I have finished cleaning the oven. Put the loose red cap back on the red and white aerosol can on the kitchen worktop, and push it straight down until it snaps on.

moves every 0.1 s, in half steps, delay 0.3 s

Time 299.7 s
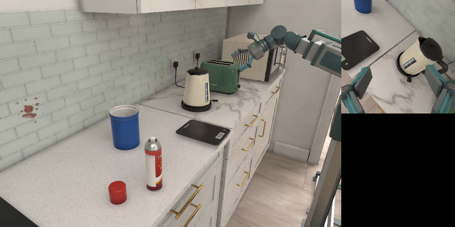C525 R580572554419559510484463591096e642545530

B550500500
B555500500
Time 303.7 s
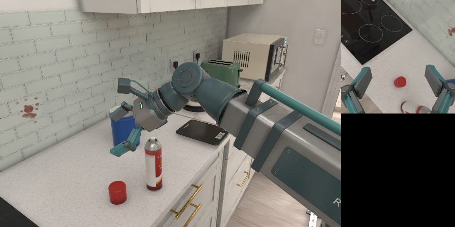C525 R466572380419559508482463591096e529545358

R487526522489514496500
R479546537481522493500
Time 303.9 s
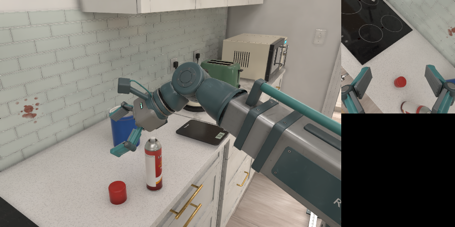C525 R466572380419559508482463591096e529545358

R475562545477530491500
R475574548475536490500
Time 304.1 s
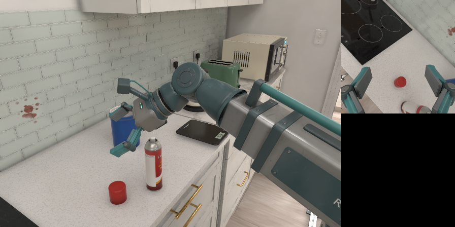C525 R466572380420559509483463591095e528546358

R478582548475540490500
R479586547475540490500
